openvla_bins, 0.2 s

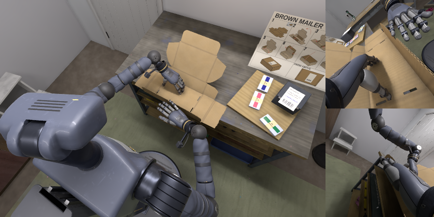R 44 64 990, -21 10 97, -68 -73 -7, 29, tips 55 104 74, 27 143 97, 4 153 102, -18 145 97, -44 129 73. L 56 -120 1057, 11 49 87, -84 -42 34, 96, tips 15 13 123, 21 -106 124, 4 -108 125, -12 -107 121, -28 -105 102. Base. Camera 1722, -11 -42 -90

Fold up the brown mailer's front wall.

134 156 112 128 128 128 78 128 128 128 128 128 128 128 128 128 128 128 128 129 127 130 128 128 128 128 128 128 238 128 128 128 128 128 128 128 128 128 128 128 128 128 128 128 128 128 128
